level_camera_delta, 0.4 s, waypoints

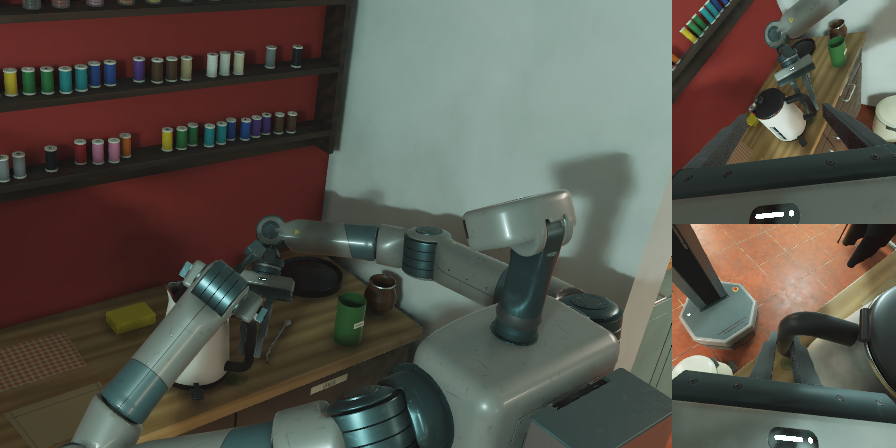R -63 1047 1408, -9 77 -63, -99 0 15, 23. L -107 823 1271, -3 57 82, 91 36 -22, 128. Camera 1141, 5 46 89, 99 -12 0

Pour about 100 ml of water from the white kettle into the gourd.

R501461510499506498478 L500500500500500500500
